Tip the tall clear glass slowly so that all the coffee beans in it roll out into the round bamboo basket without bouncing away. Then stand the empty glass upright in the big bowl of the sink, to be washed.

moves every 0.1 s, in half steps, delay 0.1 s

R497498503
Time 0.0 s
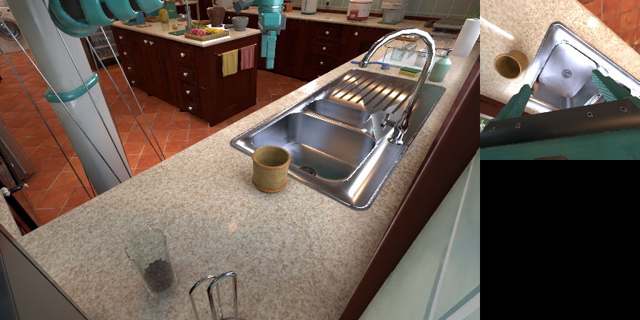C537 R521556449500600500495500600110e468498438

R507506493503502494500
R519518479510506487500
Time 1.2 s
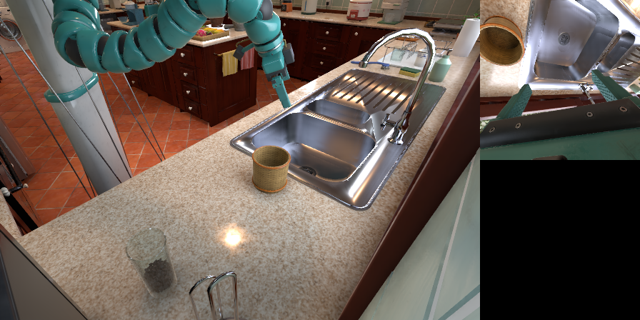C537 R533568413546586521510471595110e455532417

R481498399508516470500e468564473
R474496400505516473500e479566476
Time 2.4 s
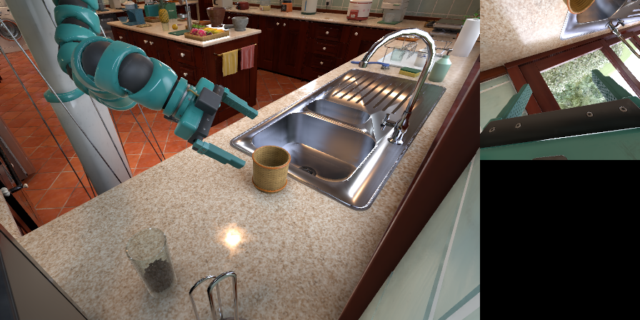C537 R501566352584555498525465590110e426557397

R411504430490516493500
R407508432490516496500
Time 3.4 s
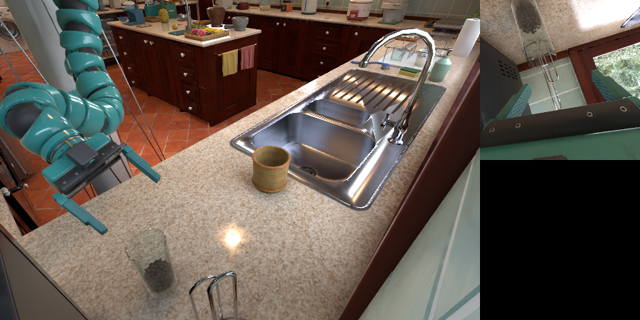C537 R451585329574553458554490583110e403580402

R456564512490514518500
R474550514491510514500
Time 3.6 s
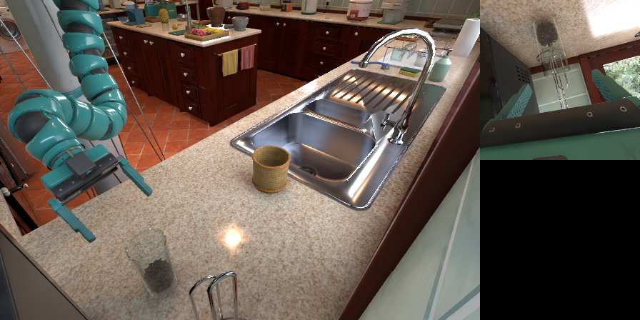C537 R446591329568556452559497580110e401585407

R490528510
hold
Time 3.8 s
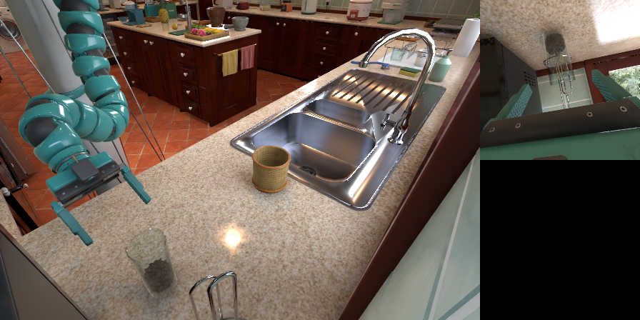C537 R445595330565557450561500579110e401588410

hold
hold
hold
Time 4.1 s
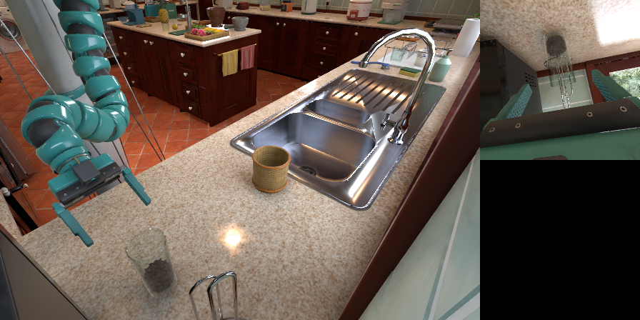C537 R445595330565557450561500579110e401588410

hold
R499496504
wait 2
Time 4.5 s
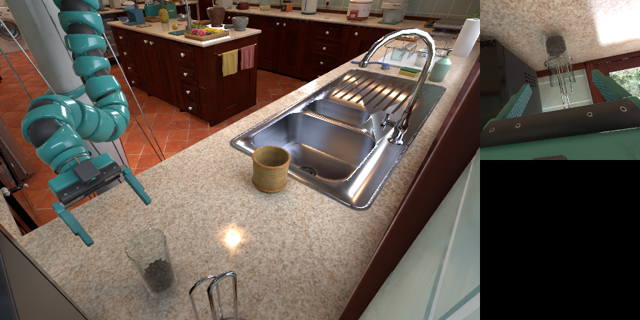C537 R445595331565557450561500579110e401588410

hold
R513512490
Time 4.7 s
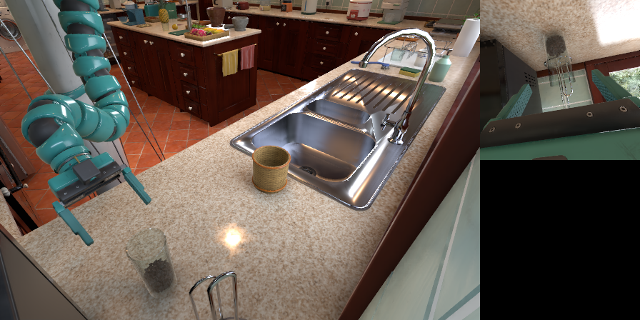C537 R445595331565557450561500579110e402588410

R526524478
R535532470
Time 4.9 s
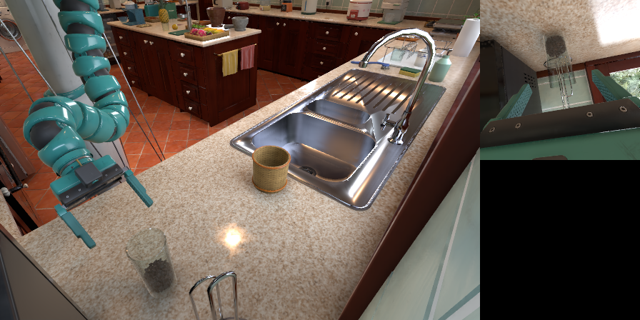C537 R447598328565557450561500579110e402588408

R539536468
R540536467
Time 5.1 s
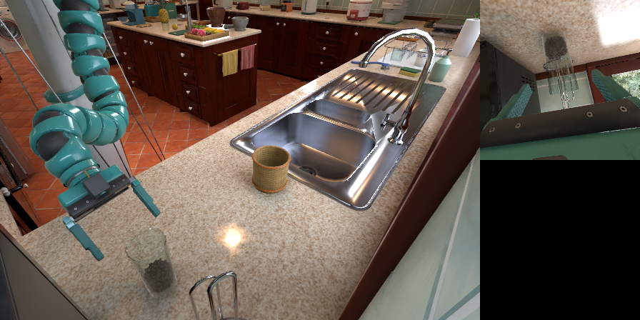C537 R452602324565557450561500579110e404589406

R540538470
R536532474
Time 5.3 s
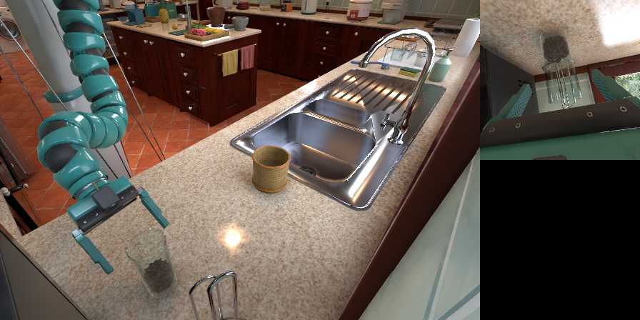C537 R456606321565557450561500579110e405589404

R530526479
R522518485
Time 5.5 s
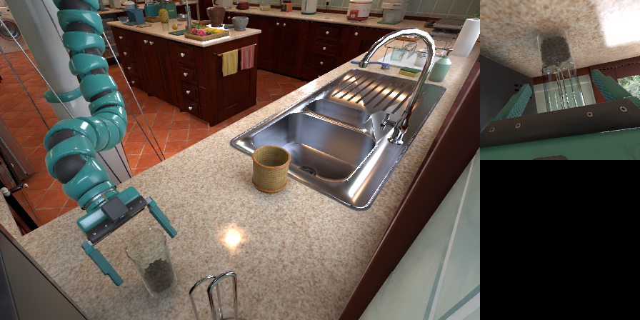C537 R460609318565557450561500579110e406589402

R514512489
R506506494
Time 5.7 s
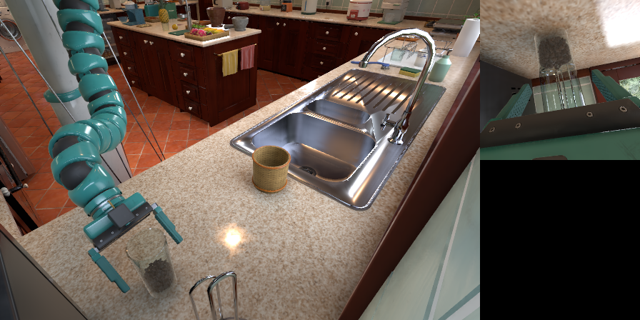C537 R462610316565557450561500579110e407589401

hold
hold
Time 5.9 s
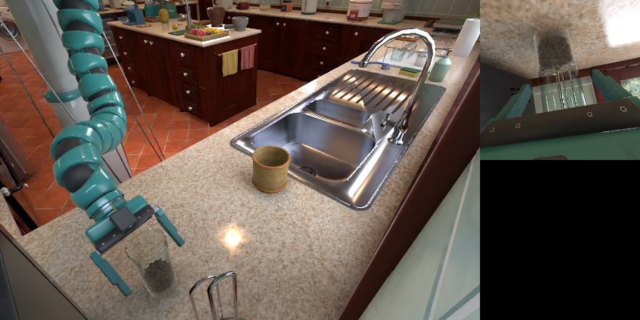C537 R462611316565557450561500579110e407589401

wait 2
R499498501500500500460
R499498501500500500460
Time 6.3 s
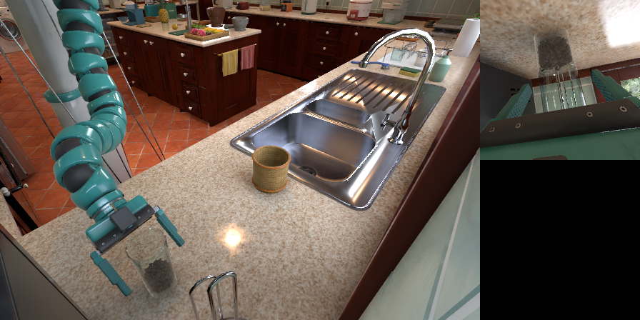C537 R462611316565557450561500579110e407589401

R499498501500500500460
R499498501500500500460
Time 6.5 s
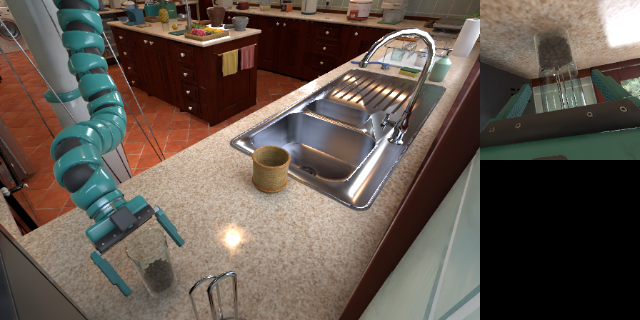C537 R462611316565557450561500579092e407589401

R499498501500500500473
hold
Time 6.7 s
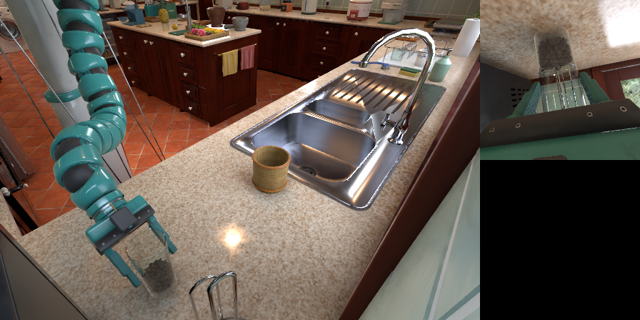C537 R462611316565557450561500579070e407589401

hold
hold
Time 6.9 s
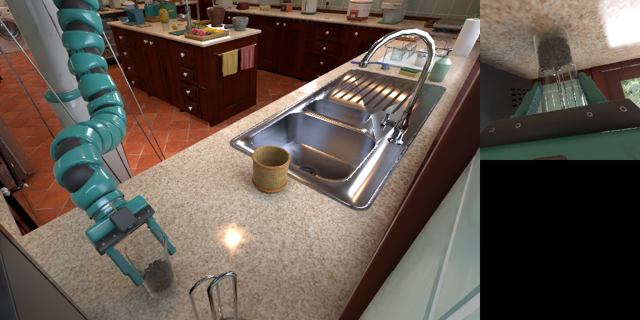C537 R462611316565557450561500579065e407589401

R500490506
R505474511
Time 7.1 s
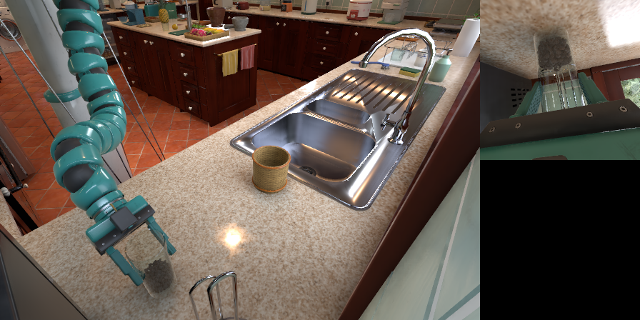C537 R462611316565557450561500579065e407589401

R517460523499498501500
R530454540497494503500e534482520
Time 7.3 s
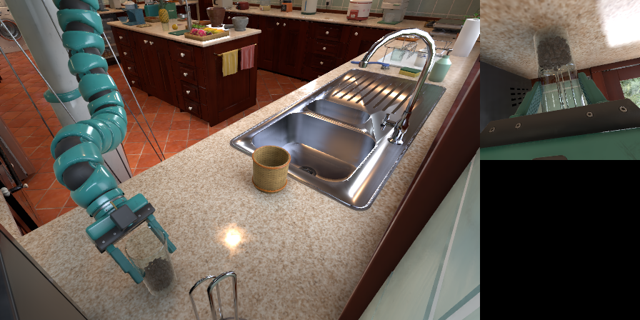C537 R463608318565558450561500579065e409588402

R541456555493492507500
R551464565488490514500
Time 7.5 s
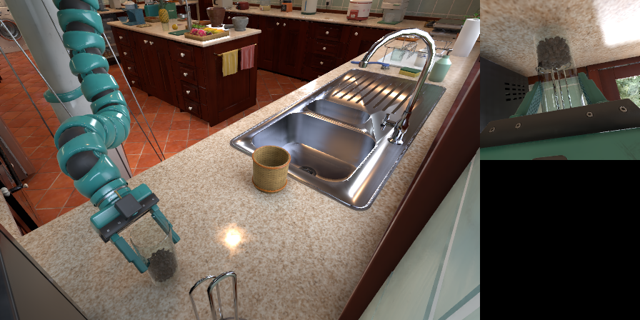C537 R466604322565558451559502581065e414587406

R552470566484488521500
R552478566481488524500
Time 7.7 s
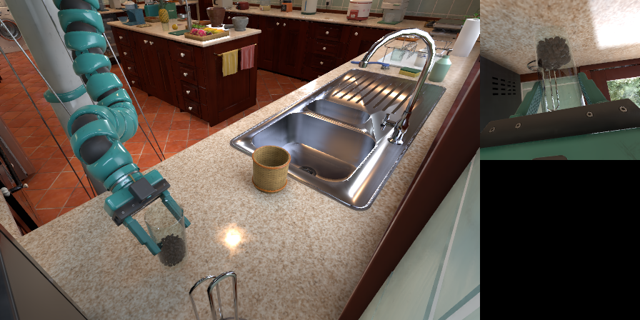C537 R471601329563560450556510582065e419586411

R554480565478488524500
R555486566478490524500
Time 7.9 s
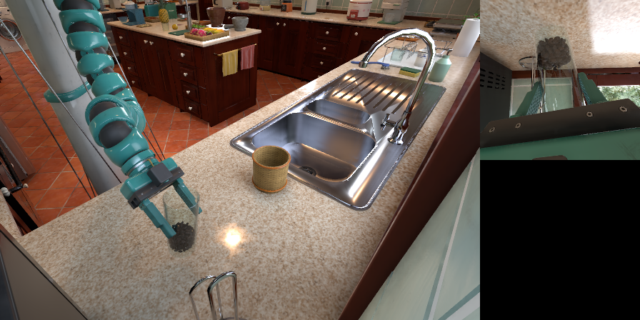C537 R477600336559562449551520584065e423587416

R557486570480490522500
R557488570480490522500
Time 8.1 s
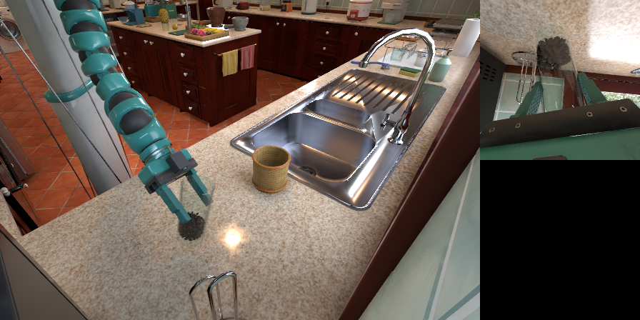C537 R482599343556563446546531583065e428587422

R555490569480490522500
R554490568478490521500
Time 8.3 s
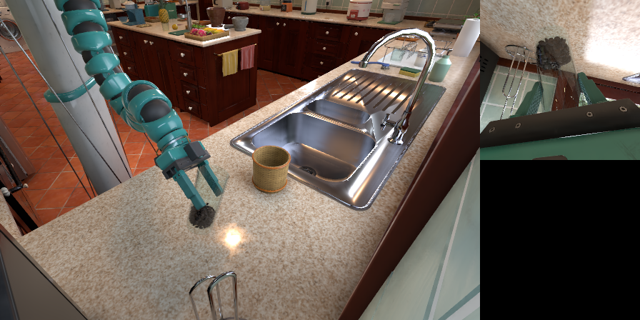C537 R488598350552564444540540582065e432588427

R551490565477488522500
R548490562477488522500
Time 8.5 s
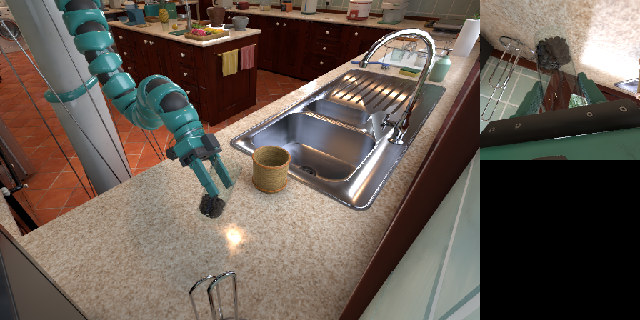C537 R494598357549564441533550580065e435589432

R543492556477490519500
R537494550477490519500e525506540
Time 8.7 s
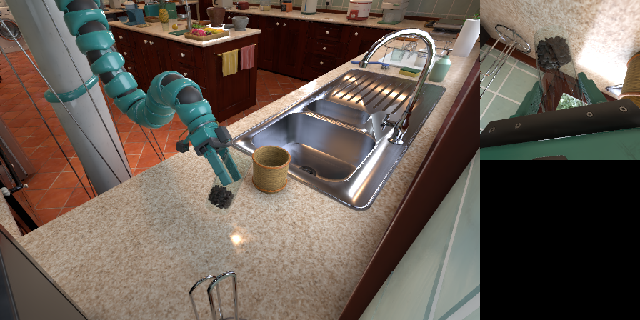C537 R499597363546562437525559577065e437589436

R535494545480492517500
R530494540483494514500
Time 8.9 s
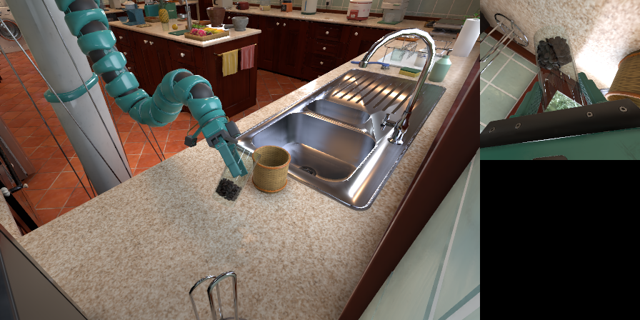C537 R503597368544560434518566573065e440590441

R522496532489496508500
hold
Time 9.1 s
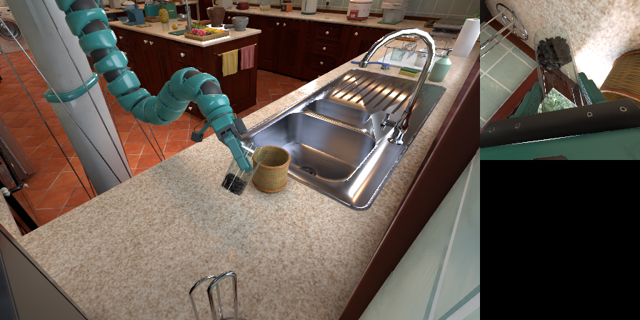C537 R507597372543559431514571569065e441590443

hold
R497496500499500501500
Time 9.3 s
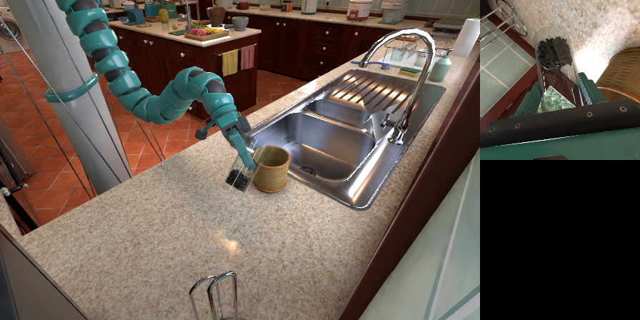C537 R507597373543558431513572569065e442590443

hold
hold
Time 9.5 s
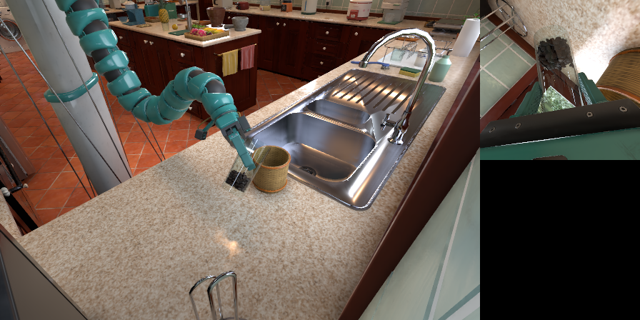C537 R507597373543558431513572568065e442590443

R497496503
hold
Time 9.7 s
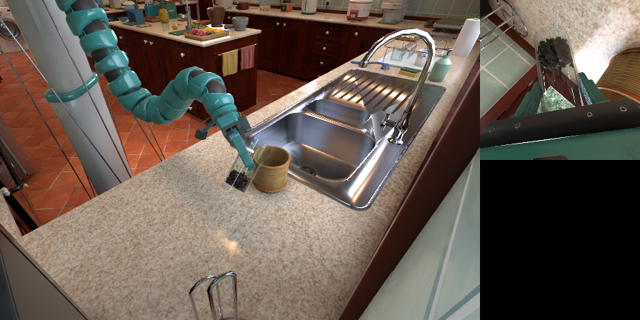C537 R507597373543558431512572568065e442590443

hold
R496496501
